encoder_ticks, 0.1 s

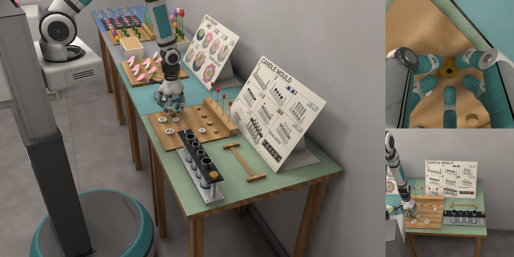R joints 14 43 125 -1 12 9, 441 -96 32, 0 0 -100, 93 -37 0, 37, tips 0 -26 146, 25 -9 146, 16 21 147, -15 22 146, -25 -8 146. Torso joints 785. Camera -177 -1219 799, 45 69 -56, 84 -54 0
2209,2541,3467,2037,2185,2148,37,0,-26,146,25,-9,146,16,21,147,-15,22,146,-25,-8,146,785

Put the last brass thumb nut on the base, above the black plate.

2209,2552,3464,2035,2178,2149,34,0,-24,146,24,-8,146,14,19,147,-14,20,146,-23,-7,146,785
